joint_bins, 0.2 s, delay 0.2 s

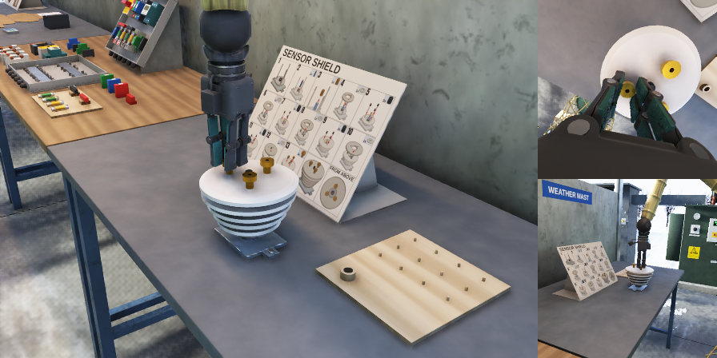R joints 136 19 3 120 -47 -22 44, 620 -299 164, 0 1 -100, -18 -98 -1, 21. Torso joints 777. Camera -137 -812 555, 78 44 -43, 49 -87 0

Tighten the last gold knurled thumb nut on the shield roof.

128 116 120 128 172 134 180 28 128
